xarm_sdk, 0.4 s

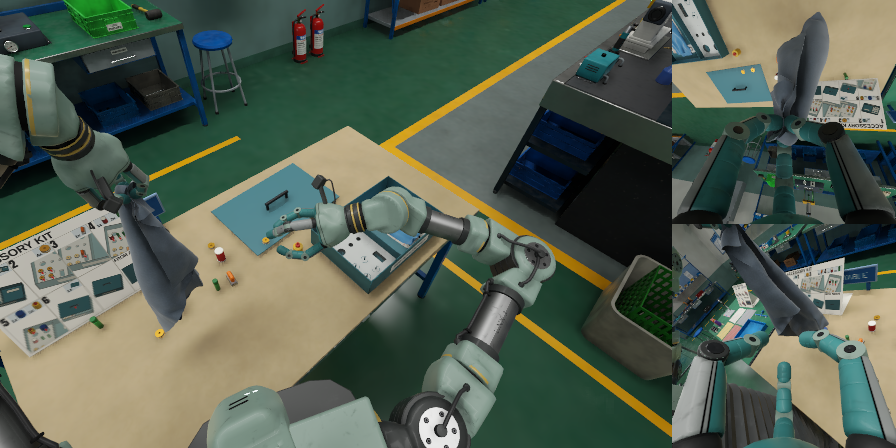R 458 -91 490, 25 91 -34, 35 -41 -84, 40, tips 0 -28 147, 24 14 146, -24 14 147. L 525 151 619, 31 -8 -95, -69 67 -28, 2, tips 0 8 146, 8 -5 145, -8 -4 146. Base. Camera 14 -30 1062, 59 -25 -77, -33 -94 5
right.set_servo_cartesian([457.7, -90.9, 490.4, -111.8, -25.2, -6.0])
right.set_gripper_position(242)
right.move_thumb(0.0, -28.4, 146.7)
right.move_index(24.4, 14.2, 146.4)
right.move_middle(-24.1, 14.2, 146.6)
left.set_servo_cartesian([525.2, 150.9, 619.4, -163.6, 8.5, -131.7])
left.set_gripper_position(10)
left.move_thumb(0.0, 8.2, 146.0)
left.move_index(8.4, -4.8, 145.5)
left.move_middle(-7.5, -4.0, 146.4)
base.move(0.0, 0.0, 0.0)

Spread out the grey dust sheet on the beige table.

right.set_servo_cartesian([459.8, -88.2, 494.7, -110.2, -26.5, -5.7])
right.set_gripper_position(241)
right.move_thumb(0.0, -28.5, 146.7)
right.move_index(24.5, 14.3, 146.3)
right.move_middle(-24.2, 14.3, 146.5)
left.set_servo_cartesian([523.9, 148.1, 619.1, -163.2, 7.5, -129.4])
left.set_gripper_position(212)
left.move_thumb(0.0, -19.1, 126.2)
left.move_index(-24.3, 14.2, 116.4)
left.move_middle(26.1, 15.2, 114.3)
